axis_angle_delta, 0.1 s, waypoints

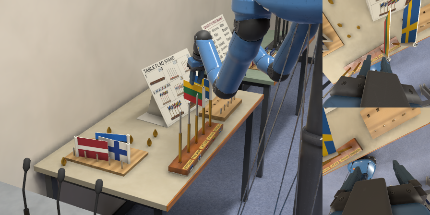R 518 -374 1033, 0 0 -100, 0 -100 0, 94. L 551 -80 1079, 22 -8 -97, -38 -93 -1, 31. Base. Camera -774 1552 1865, 63 -66 -40, -73 -69 -1

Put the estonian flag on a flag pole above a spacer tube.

right position: 0.0 0.1 0.0
left position: 3.0 6.3 -3.6; rotation: 0.22 0.01 0.98 8.2
base: 0.1 0.0 0.0
